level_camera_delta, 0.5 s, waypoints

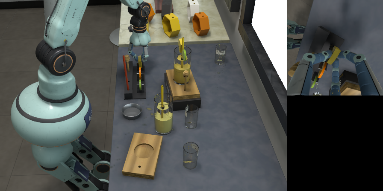R -47 924 1411, -1 100 0, 100 1 2, 13, tips 0 -17 146, 11 8 144, -11 8 144. Base. Camera 997, -2 63 78, 100 4 0

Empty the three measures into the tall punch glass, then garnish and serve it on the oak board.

R504451489500500500487t500511495i490492494m511492494 B500500500
